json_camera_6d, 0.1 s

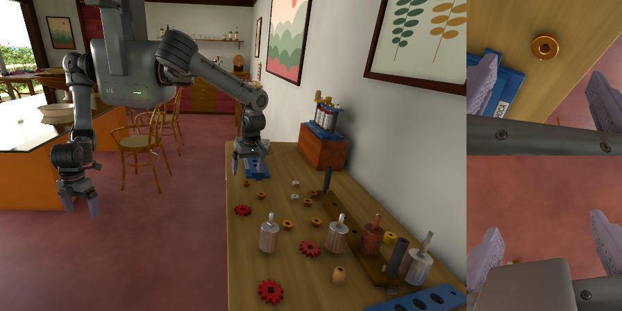R -520 189 820, -4 92 40, -98 -12 19, 94. L 54 56 950, -8 84 54, -96 9 -28, 94. Base. Camera 1303, 4 -92 -40
{"right": {"position": [-0.520, 0.189, 0.820], "rotation": [-0.219, 0.381, -0.898, -0.975, -0.119, 0.187], "gripper": 0.094}, "left": {"position": [0.054, 0.056, 0.950], "rotation": [0.284, 0.540, -0.792, -0.955, 0.089, -0.282], "gripper": 0.094}, "base": [0.000, 0.000, 0.000]}

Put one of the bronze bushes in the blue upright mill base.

{"right": {"position": [-0.520, 0.190, 0.820], "rotation": [-0.219, 0.381, -0.898, -0.975, -0.119, 0.187], "gripper": 0.094}, "left": {"position": [0.054, 0.061, 0.952], "rotation": [0.284, 0.544, -0.790, -0.955, 0.088, -0.283], "gripper": 0.094}, "base": [0.000, 0.000, 0.000]}
